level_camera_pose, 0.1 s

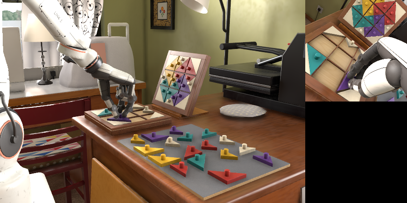R -120 312 1088, 9 100 4, 79 -10 60, 0, tips 22 57 177, 33 75 177, 8 81 178, -14 61 79, -31 59 72. Camera 371, 0 24 97, 100 0 0
R470578522509600504579490560000t500500500i500500500m500500500r500500500l500500500

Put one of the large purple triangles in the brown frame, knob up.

R469579522509600504579490560000t499506498i500499500m501495498l501500500
